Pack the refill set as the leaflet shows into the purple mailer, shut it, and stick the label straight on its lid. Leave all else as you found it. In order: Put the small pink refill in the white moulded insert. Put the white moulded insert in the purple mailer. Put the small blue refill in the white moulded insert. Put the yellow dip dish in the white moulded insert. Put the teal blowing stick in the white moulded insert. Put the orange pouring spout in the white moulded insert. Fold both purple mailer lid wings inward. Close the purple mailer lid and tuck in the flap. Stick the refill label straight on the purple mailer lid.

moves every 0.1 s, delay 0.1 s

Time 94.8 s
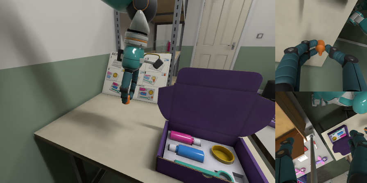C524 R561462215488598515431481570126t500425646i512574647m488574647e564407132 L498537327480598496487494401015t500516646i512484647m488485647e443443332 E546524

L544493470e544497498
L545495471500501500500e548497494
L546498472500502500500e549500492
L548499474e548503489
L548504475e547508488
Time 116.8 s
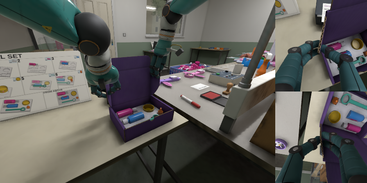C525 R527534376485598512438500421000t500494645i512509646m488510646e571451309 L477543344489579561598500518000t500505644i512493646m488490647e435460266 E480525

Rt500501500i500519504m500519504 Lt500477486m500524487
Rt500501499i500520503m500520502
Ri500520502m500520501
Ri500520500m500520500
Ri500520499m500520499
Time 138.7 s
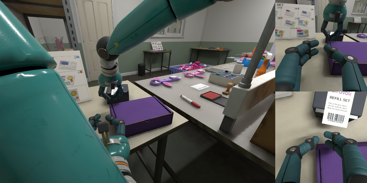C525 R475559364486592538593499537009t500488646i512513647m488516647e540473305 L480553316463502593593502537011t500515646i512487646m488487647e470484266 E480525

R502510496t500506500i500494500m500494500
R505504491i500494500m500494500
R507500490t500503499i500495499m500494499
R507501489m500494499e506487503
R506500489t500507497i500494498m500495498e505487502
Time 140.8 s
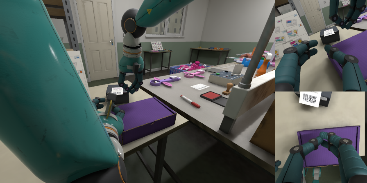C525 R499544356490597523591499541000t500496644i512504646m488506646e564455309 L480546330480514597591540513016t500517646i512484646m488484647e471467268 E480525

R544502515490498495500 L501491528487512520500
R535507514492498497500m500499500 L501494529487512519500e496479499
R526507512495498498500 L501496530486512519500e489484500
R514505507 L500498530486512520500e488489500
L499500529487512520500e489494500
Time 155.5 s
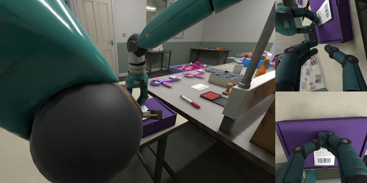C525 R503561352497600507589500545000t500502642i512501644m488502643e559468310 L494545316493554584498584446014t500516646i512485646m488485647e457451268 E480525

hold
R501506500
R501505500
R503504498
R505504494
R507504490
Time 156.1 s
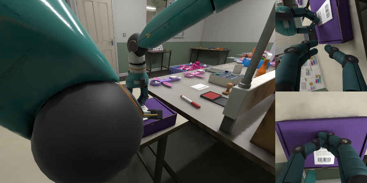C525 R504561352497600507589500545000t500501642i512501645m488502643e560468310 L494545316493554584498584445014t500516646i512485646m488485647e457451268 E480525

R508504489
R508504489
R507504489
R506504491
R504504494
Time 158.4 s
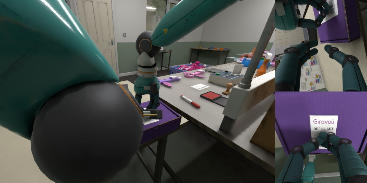C525 R513560336500600501589500546000t500498643i512503646m488505646e570461310 L494545316493554584498584445014t500516646i512485646m488485647e457451267 E480525

R500501500
Rm500503500
Ri500502500
R500502500m500502500
R501504500t500498501i500502501
R501505500
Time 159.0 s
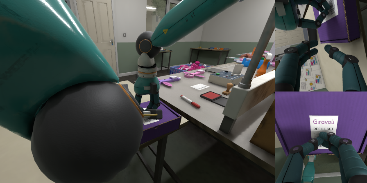C525 R513561336500600501589500546000t500497643i512504645m488507646e570461310 L494545316493554584498584445014t500516646i512485646m488485647e457451267 E480525

R500506500m500500501
R500500500
Rt500498500i500503502
hold
Ri500503501
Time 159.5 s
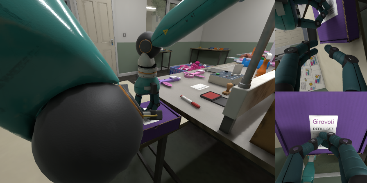C525 R513560336500600501589500546000t500496643i512503645m488506646e570461310 L494546316493554584498584445014t500516646i512485646m488485647e457451268 E480525

Rm500499500
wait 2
R500499500i500502501
R500495500 L500500500
R502494495
R506496486t500510495i500492496m500492496
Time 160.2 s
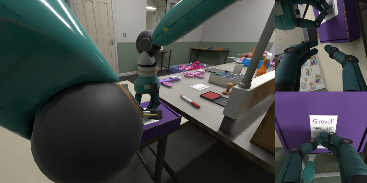C525 R513559336500600501589500546000t500495643i512505646m488506646e570460310 L494545316493554584498584445014t500516646i512485646m488485647e457451267 E480525

R507500485t500519489i500485492m500485492
R504503493t500522486i500482490m500482490
R501504499t500514492i500488494m500488494
Rt500506497i500494498m500494498
Rt500499500i500499500m500499500
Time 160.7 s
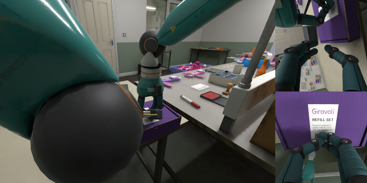C525 R515560332500600501589500546000t500500641i512502645m488502644e573459309 L494545316493554584498584445014t500516646i512485646m488485647e457451267 E480525

Rt500494502i500504501m500503501
Rt500495502i500503501m500503501
hold
R500501500
R500502500
R500503500t500504498i500496498m500496498
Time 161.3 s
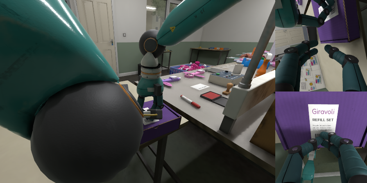C525 R515560332500600501589500546000t500495643i512506646m488506646e573459309 L494545316493554584498584445014t500516646i512485646m488485647e457451267 E480525

R500504500t500514492i500488494m500488494
R500504500t500522486i500481490m500482490
R500503500t500518489i500485492m500486492
Rt500510495i500491496m500492496
Rt500502499i500497499m500497499
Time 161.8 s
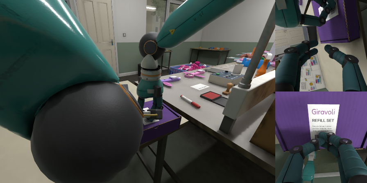C525 R515561332500600501589500545000t500501640i512502644m488502644e572460310 L494546316493554584498584445014t500516646i512485646m488485647e457451267 E480525

Rt500496502i500503502m500502501
R500502501t500494502i500504502m500504501
R498502505i500504502m500503501
R496503509i500504502m500503501
R495503511
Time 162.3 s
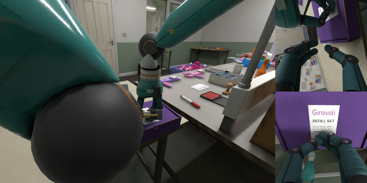C525 R515561332500600501589500546000t500497642i512503645m488505645e572460310 L494546316493554584498584445014t500516646i512485646m488485647e457451268 E480525

R495503512
R494503512m500501501
R494503512
R494503512
R495503510
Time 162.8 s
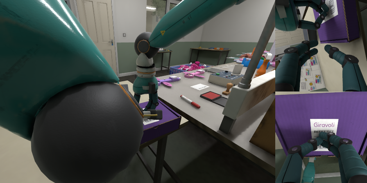C525 R512561338500600501589500545000t500496642i512503645m488505645e568463310 L494546316493554584498584445014t500516646i512485646m488485647e457451268 E480525

R497504506i500504502
Rt500498501m500501501
R500504501
hold
R501501499m500500501 L498499500t500505500i500495500m500495499
R505491493t500498501 L491497497500499500500t500513500i500487500m500487499
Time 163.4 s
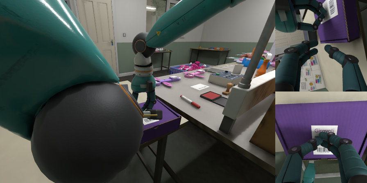C525 R510561341500600501589500546000t500496642i512503645m488505645e567464310 L494546316493554584498584445014t500516646i512485646m488485647e457451268 E480525

R510483486 L483494494500497500500t500521500i500479500m500479500
R515483478i500501501 L477491491500496500500t500519500i500481500m500481500
R520492471t500510495i500491496m500492496 L473491489500496500500t500512500i500487500m500487500
R522499470t500519489i500483491m500485492 L470491488500495500500
R523503472t500522486i500481489m500483490 L469490487500495500500
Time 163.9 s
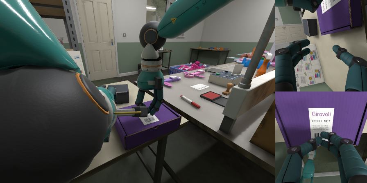C525 R517555332500600501589499546000t500495642i512506646m488504646e576456309 L484542312489554583500584445056t500537646i512465647m488465647e451447266 E480525

R522509474t500514492i500488494m500489494e517495496 L473491489500495500500
R518516478t500506497i500494497m500495497e511500498 L478493491500496500500
R511523487t500499501i500499500m500501500e503509501 L482494493500497501500
R504526496t500494503i500503502m500504502e496515503 L485495494500498500500
R497515506i500503502 L491497497500498500500
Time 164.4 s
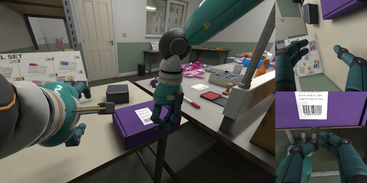C525 R527561320500600501589500546000t500500640i512503645m488503645e583455308 L471538307483554582504584446059t500539646i512463647m488462646e442442264 E480525

R493505511
R493501512
R493500513i500501500
R493500514 L500500500
R493500512t500504498i500496498m500496498
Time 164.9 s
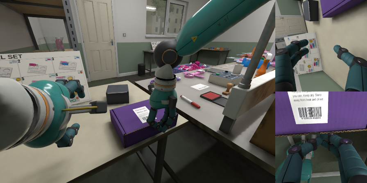C525 R524565325500600501589500546000t500495642i512505647m488506646e580460309 L468537306481554582505584446059t500539646i512462647m488462646e441441263 E480525

R495500506t500514492i500487493m500489494
Rt500522486i500481489m500482490
Rt500517490i500484492m500485493
Rt500509495i500491496m500492496
Rt500502499i500497499m500498499
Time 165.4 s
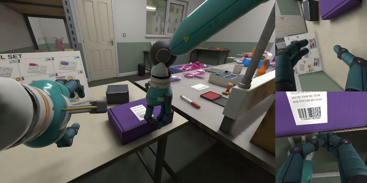C525 R522565328500600501589500546000t500501640i512502644m488502644e578461309 L468537306481554582505584446059t500539646i512462647m488462646e441441263 E480525

Rt500496502i500502501m500503501
Rt500494503i500503502m500504502
Rt500495502 L500501499
Ri500502501m500502501
hold
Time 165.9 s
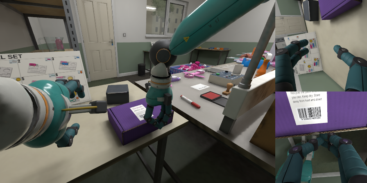C525 R522565328500600501589500546000t500497642i512504646m488506646e578461309 L468537306481554582505584446059t500539646i512462647m488462646e441441263 E480525

Ri500501500
Rt500503499i500497498m500497498
R501493499t500499500i500501499m500500499
R503482496t500483503i500516502m500514501
R503473497t500469503i500526502m500529502
R503469501t500466502i500532501m500528501
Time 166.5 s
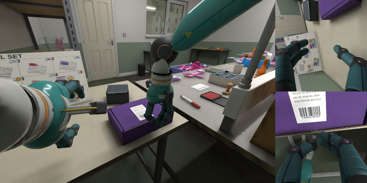C525 R523562327500600501589500546000t500493643i512507646m488508646e580458309 L468537305481554582505584446059t500539646i512462647m488462646e441441263 E480525

R501467508m500522500
R501468512
R500472514t500497500e502486497
R500475516e500488498
R500480515i500500499e500492498
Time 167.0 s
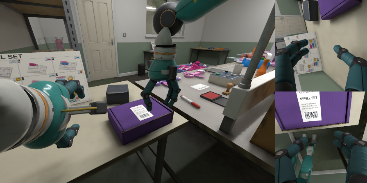C525 R523545331500600501589500546061t500459645i512539647m488537647e584449306 L468537305481554582505584446059t500539646i512462647m488462646e441441263 E480525

R500482513
R500487509
Rt500501501
Rt500501500
hold
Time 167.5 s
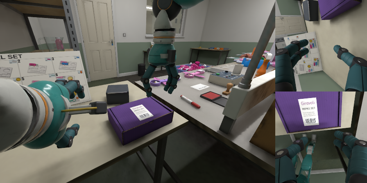C525 R523537337500600501589500546061t500460645i512538647m488538647e584447306 L468537305481554582505584446059t500539646i512462647m488462646e441441263 E480525

hold
hold
hold
hold
hold
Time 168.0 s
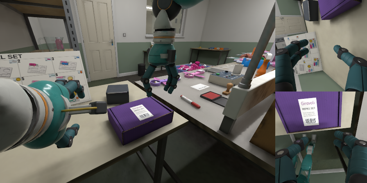C525 R523537337500600501589500546060t500461645i512538647m488538647e584446306 L468537305481554582505584446059t500539646i512462647m488462646e441441263 E480525

hold
hold
hold
hold
hold
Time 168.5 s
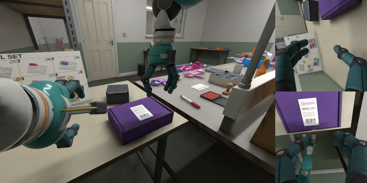C525 R523537337500600501589500546060t500461645i512538647m488538647e584446306 L468537305481554582505584446059t500539646i512462647m488462646e441441263 E480525

done
